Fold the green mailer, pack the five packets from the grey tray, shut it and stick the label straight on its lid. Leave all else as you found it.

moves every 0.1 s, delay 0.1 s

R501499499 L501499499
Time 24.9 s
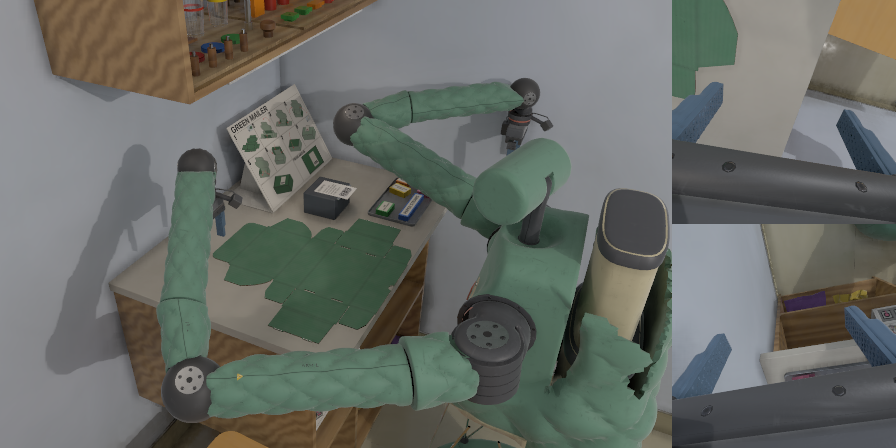C533 R639713667500600500459500409110e519670641 L426714556500600500459500409110e441712442

B496500499
B486501497
B473502495
L504495497 B460503492
B450503490
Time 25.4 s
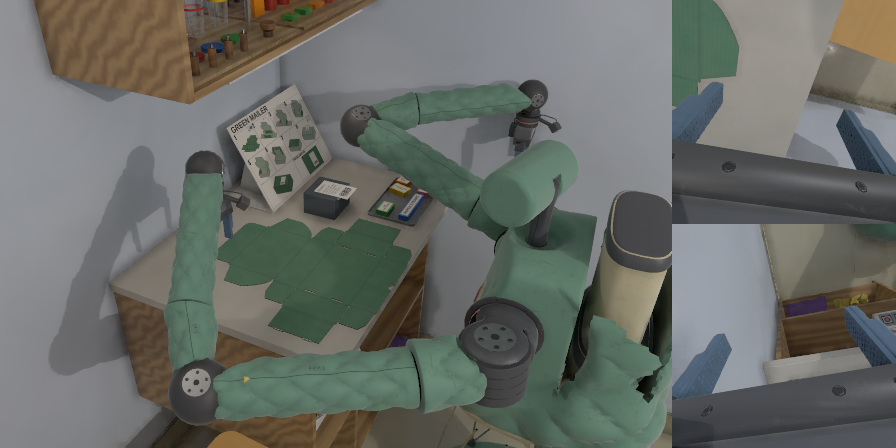C533 R647714664500600500458500409110e526670640 L433715554500600500458500409110e445712441

B442504488
B436504487
B434505487
B437504488
B443504488
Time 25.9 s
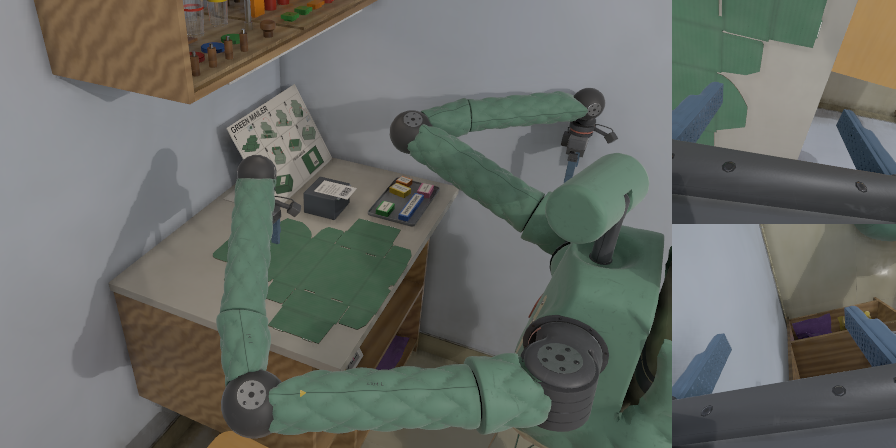C533 R682714647500600500454500411110e557670629 L463714547500600500454500411110e469712434

B452503490
R498499500 B463503492
B476502495
hold
hold
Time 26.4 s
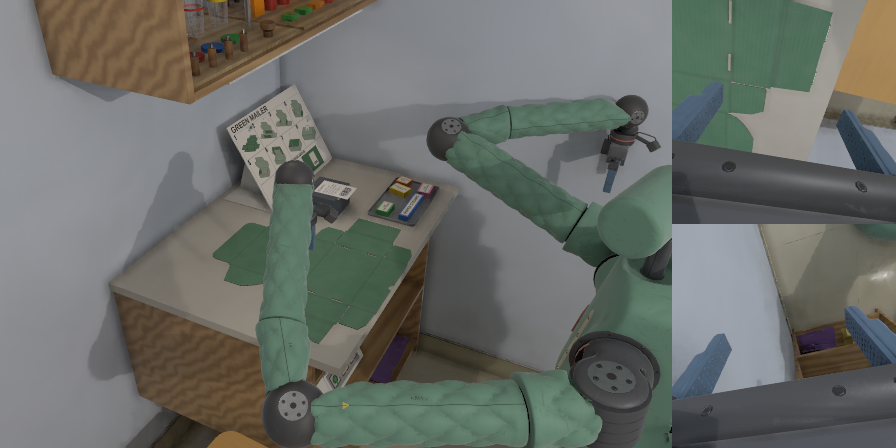C533 R703713636500600500452500413110e580671620 L481714542500600500452500412110e486712428

hold
hold
hold
R503498498 L503497498
R500497499 L501498499
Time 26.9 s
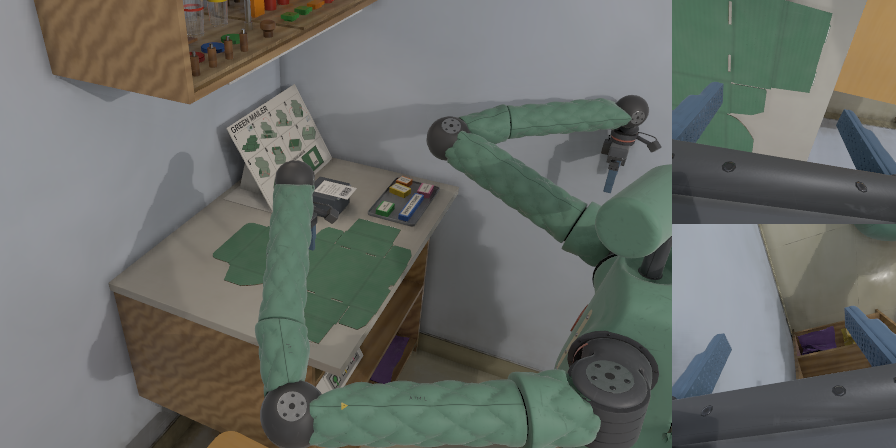C533 R703713636500600500452500413110e581670620 L481715542500600500452500412110e487712428

R499494500e492503494 L499495499e500498504
R500490499e493498495 L499490499e500493503
R501487499e494494495 L501486499e500489503
R502484498e493492495 L502484499e500487503
R501480499e493488495 L501480499e500484504
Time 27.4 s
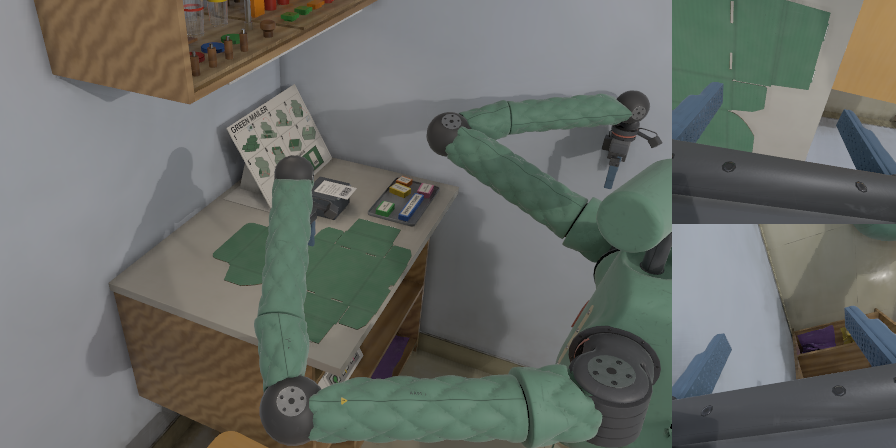C533 R702710636500600500452500413110e581667620 L481711542500600500452500412110e487708428

R501477499e493485495 L500477499e500481504
R500474499e493484494 L501475499e500479504
R500472499e493483494 L501472499e500478504
R501472499e493482494 L501471499e500478505
R501474499e493483494 L501474499e500479504
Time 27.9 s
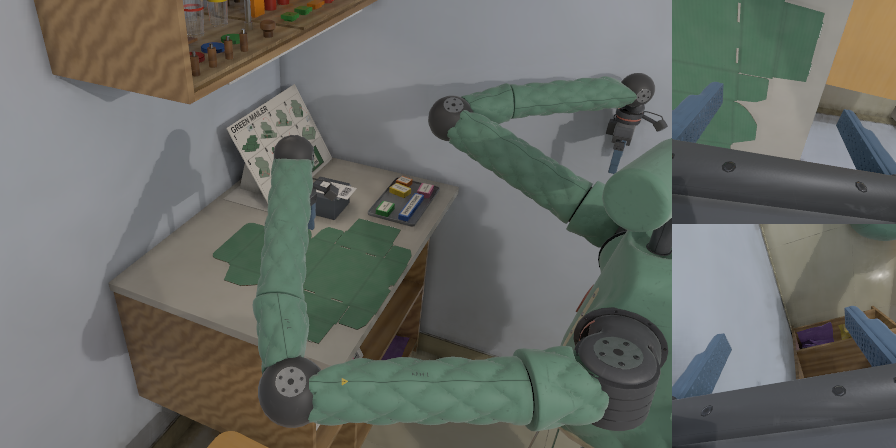C533 R702697636500600500452500413110e581656620 L481698542500600500452500412110e487697428

R501476499e493485494 L501477499e500480503
R501478499e493487494 L500478498e500482503
R501482499e493490495 L500482498e500486503
R501480499e493489495 L501481499e500485504
R500479499e493487495 L501479499e500483504
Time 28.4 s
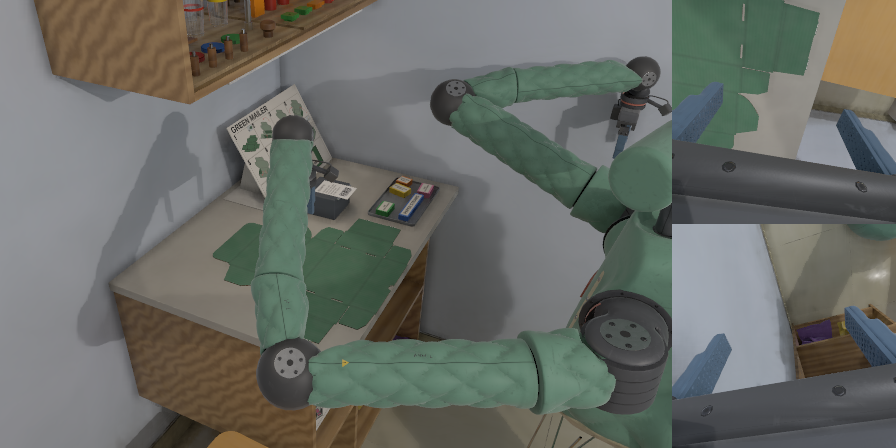C533 R702686636500600500452500413110e581645619 L481688542500600500452500412110e487686428

R501478498e492486495 L501477499e500481504
R501476499e492484494 L501476499e500479504
R501477499e493486494 L501477499e500480503
R501477499e492487494 L501478498e500481504
R501478499e492487494 L500478498e500482504
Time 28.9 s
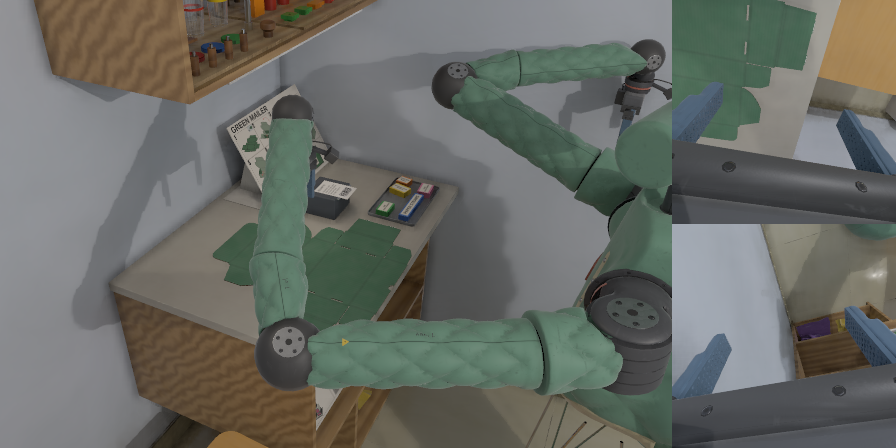C533 R702675636500600500451500413110e581634620 L481676542500600500452500412110e487675428

R501478499e492486494 L501478499e500482504
R501478498e492487494 L501478499e500482504
R501478498e492487494 L501478499e500482504
R501477499e492487494 L501477499e500481504
R501479499e492488494 L501479499e500482504
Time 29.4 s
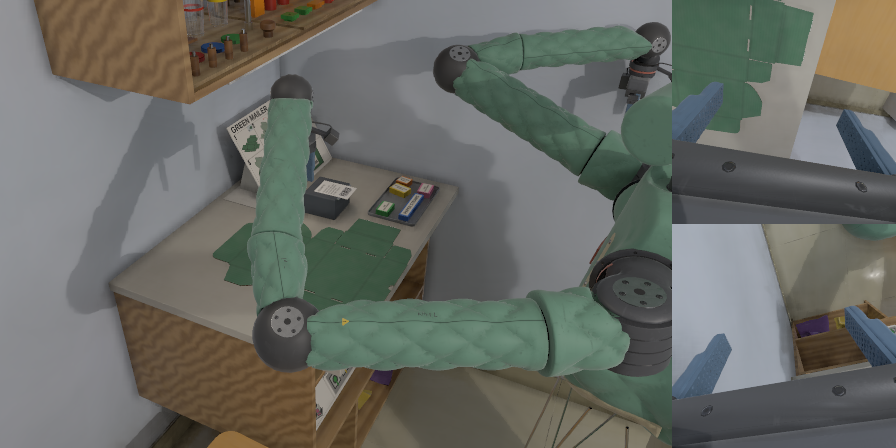C533 R702664636500600500452500413110e581623620 L481666542500600500452500412110e487665428

R501480499e492489494 L501480498e500483504
R501479499e492488494 L500479498e500483504
R501478499e492487494 L500478499e500482504
R501478498e492488494 L501478499e500482505
R501480498e491489494 L501480499e500483504
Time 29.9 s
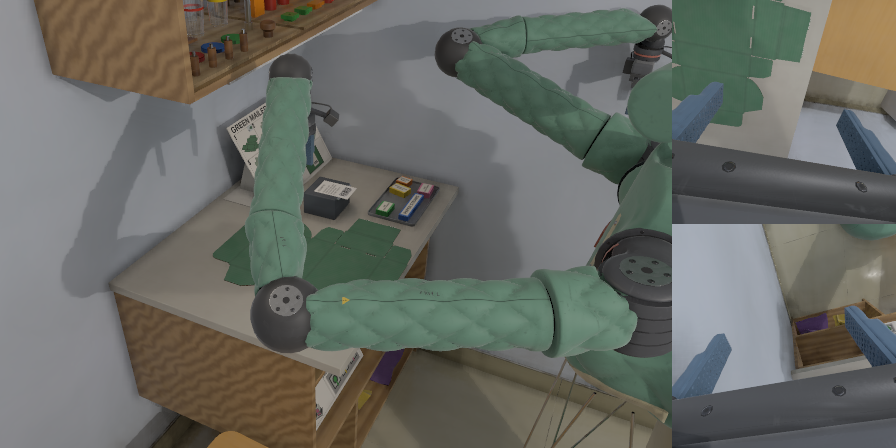C533 R702654636500600500452500413110e582613620 L481655542500600500452500412110e487654428

R501479499e491488494 L501478498e500482504
R501477499e492486493 L501477498e500480504
R501478499e492487493 L501478499e500482504
R501480498e491489493 L501480499e500484505
R501480498e491490494 L501480499e500484505
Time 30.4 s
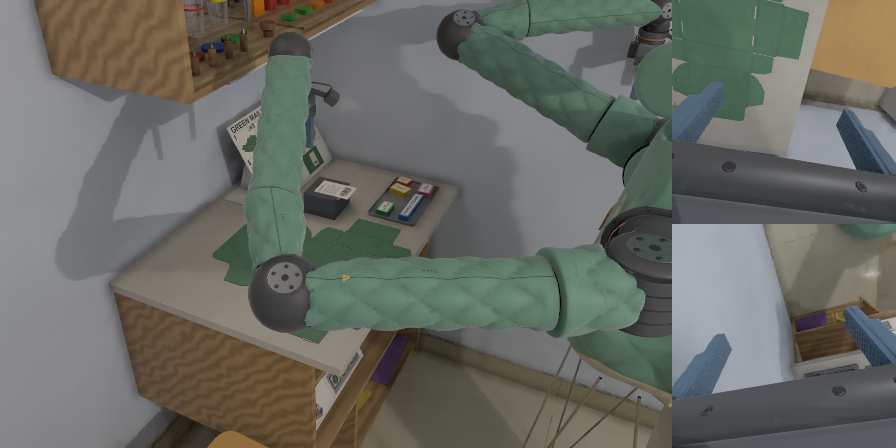C533 R702644636500600500452500413110e582602620 L481645542500600500452500412110e487644428

R500478499e491488494 L501478499e500482504
R501477499e491487494 L501478498e500481504
R501476499e492486493 L501476498e500480504
R501478498e492487493 L501478498e500482504
R501479498e491488493 L501479499e500482505
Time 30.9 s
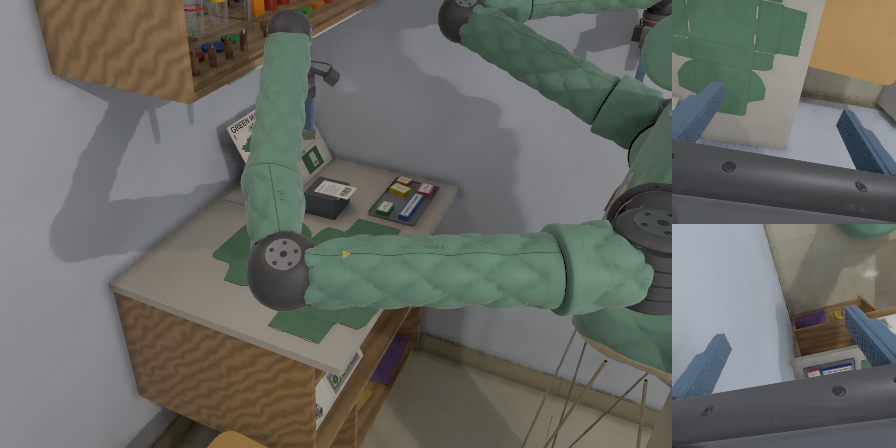C533 R702633636500600500452500413110e582592620 L481634542500600500452500412110e487633428

R501479499e491488494 L501479499e500481505
R501476499e491486493 L501476499e500479505
R501477499e491486493 L501477498e500480505
R501476498e491486493 L501476498e500480504
R501478498e491487493 L501478498e500481504
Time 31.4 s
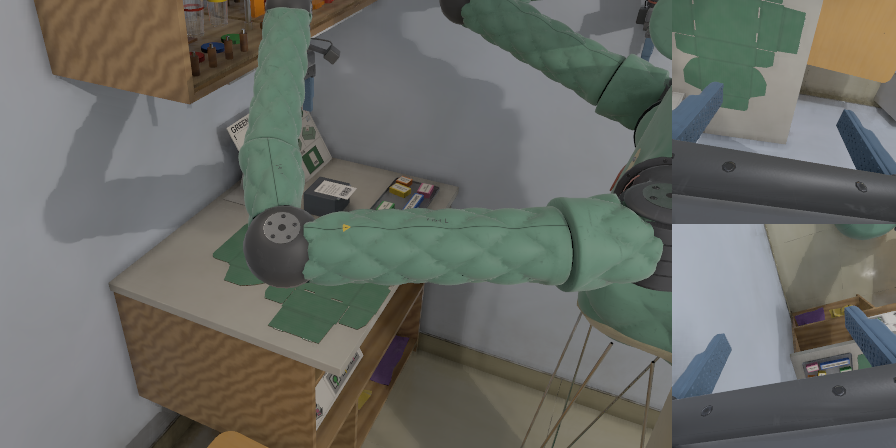C533 R702622636500600500452500413110e582581620 L481624542500600500452500412110e487622428

R501480498e491488493 L501479499e500481504
R501484499e491491494 L501484499e500485504
R501487499e492495494 L501488499e499489504
R501490499e491499493 L500491499
L501494498
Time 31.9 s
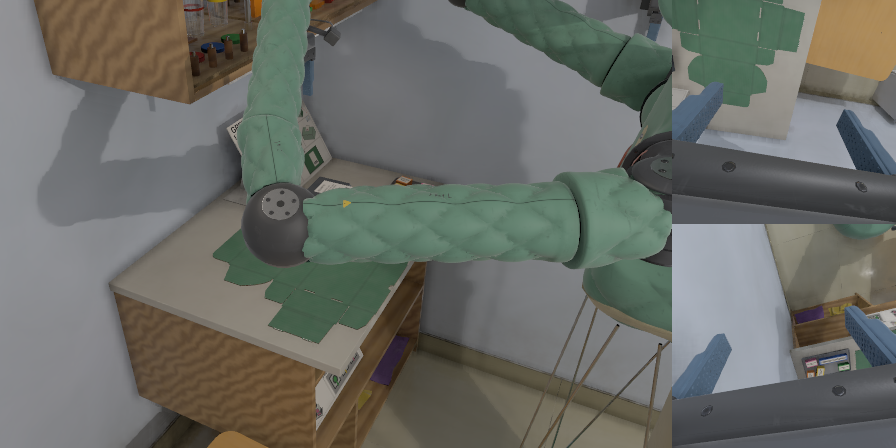C533 R702614636500600500452500413110e582571620 L481616542500600500452500412110e487613427

hold
hold
L501498499
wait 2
R489483503499498485460 L503508497500500500460e500498498
R476468507499497470460 L505518496500500500460
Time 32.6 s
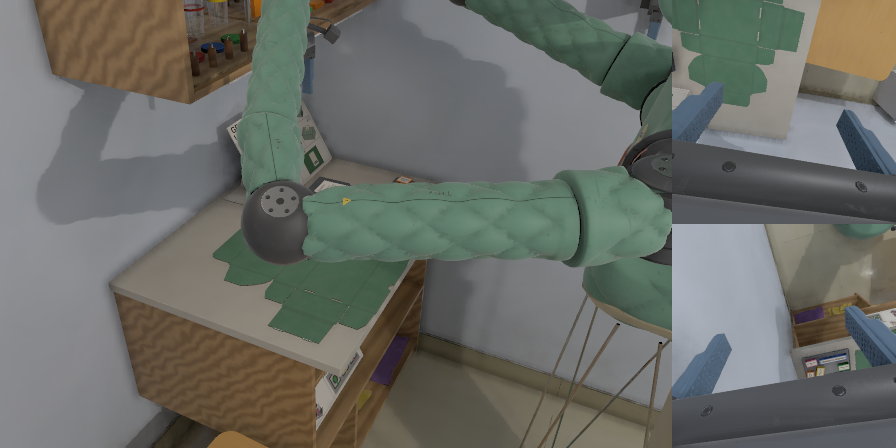C533 R702614636500600500452500413110e582570620 L481615542500600500452500412110e487612427

R465460509499496462460 L504525495500500500460e500491487
R463462508499496462460 L503527495500500499460e500487487
R466465510499496463460 L506522496501499500460
R468467511499497462460e478591445 L511521497501499500460e501489491
R467470511500497461470e488592447 L511523498500500500476e500483490
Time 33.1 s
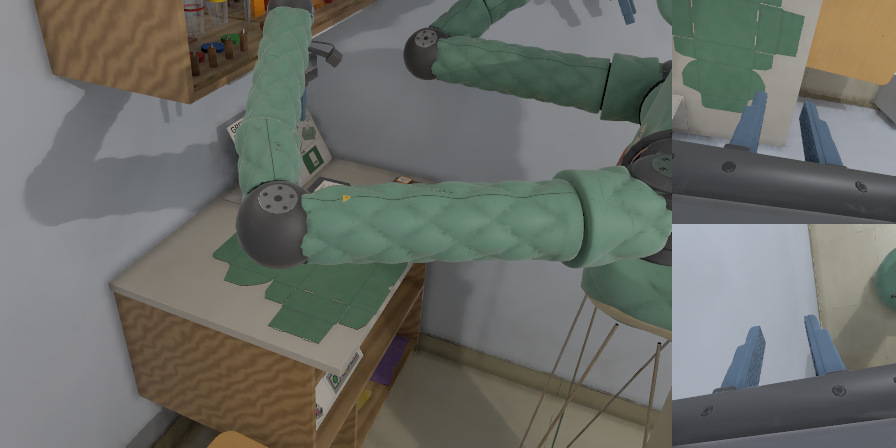C533 R686596641556583499464524410030e560611596 L482627541500600500452500412024e487608420

R464469512501497461500 L509521497e501486493
R460470513501497461500 L508524498500500500500e500503499
R455472515501496460500 L506524498
R453474514501496459500 L507526499
R451476513501496458500 L508526498
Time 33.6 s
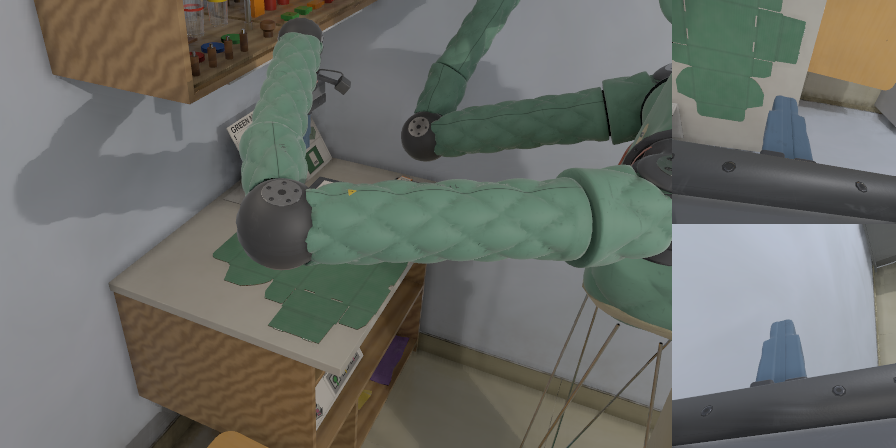C533 R667581646596529504492540409000e560654577 L486640539500600500452500412000e488605415

R449477514501497457500 L509527498
R446480514501497455500 L510528498500499500500
R445483514501497454500 L510529498
R441487513500497453500e575574511 L509530497e501516500
R437492512499498451500e584567518 L509532497e501516499
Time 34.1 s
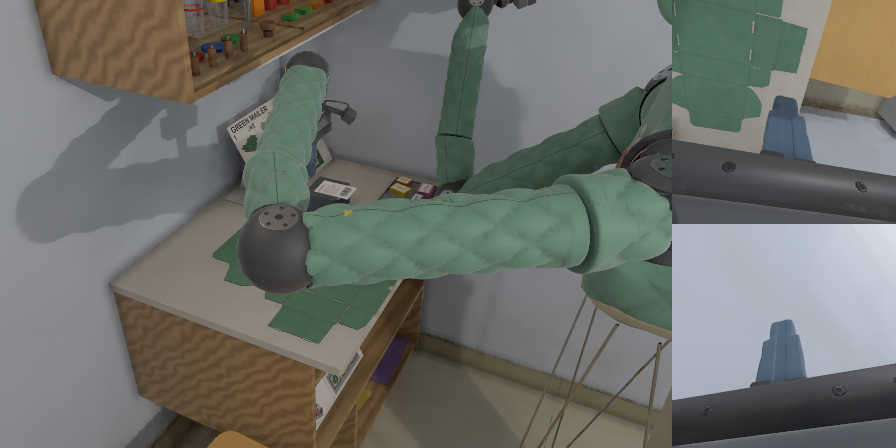C533 R639571653589455510527534410000e586697575 L490655538500600500453500412000e488613412

R431497511499499448500e596561526 L509534496e501518500
R429505510499500448500 L509536497e501519501
R431512508498501450500 L509534498
R432521505498502450500 L510535497500499500500
R433529502498502451500 L510535496
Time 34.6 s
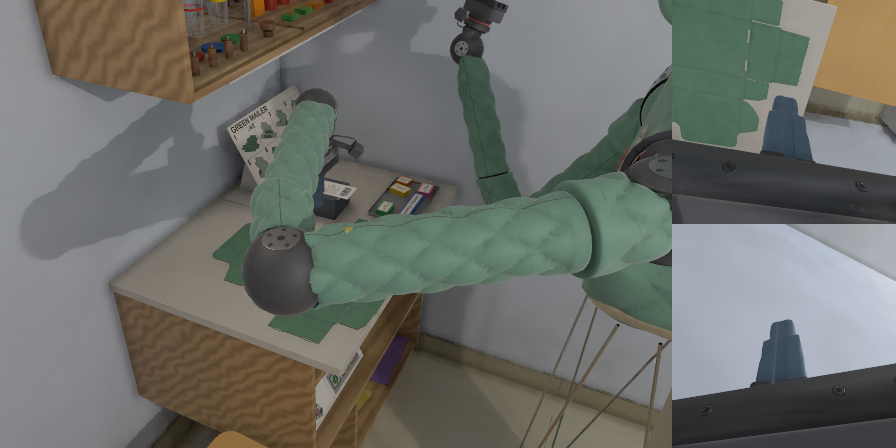C533 R604571658524404514543498410000e631724587 L494674536500600500453500412000e489620410

R435539498498501453500 L509535496e504529501
R438547494497501455500 L509535496
R441557490496501456500 L509536496
R445565487495501458500 L508535496
R450573482494500458500 L508535495
